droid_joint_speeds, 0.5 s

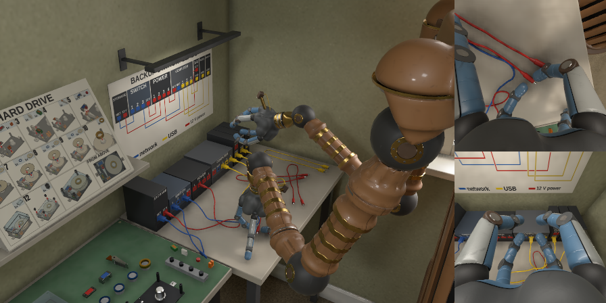R joints 87 -1 -77 121 9 -55 125, 753 -307 250, 92 -1 -40, -29 -70 -65, 43, tips 0 -31 179, 31 0 179, 0 32 179, -31 0 179. L joints 13 17 -56 97 16 -103 62, 535 -64 8, 2 -6 -100, -97 -26 0, 22, tips 0 20 163, 144 0 160, 0 -21 163, -143 0 160. Torso joints 457. Base. Camera -13 1035 1011, 45 -74 -49, -85 -52 0

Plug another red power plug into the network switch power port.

[0.00, 0.00, 0.00, 0.00, 0.00, 0.00, 0.00, 0.78, 0.000, 0.000, 0.000, 0.000, 0.000, 0.000, 0.000, 0.000, 0.000, 0.000, 0.000, 0.000, 0.03, 0.06, -0.03, -0.07, 0.06, 0.04, 0.00, 0.89, 0.000, 0.000, 0.000, 0.000, 0.000, 0.000, 0.000, 0.000, 0.000, -0.001, -0.001, -0.001, 0.000, 0.000, 0.000, 0.000]
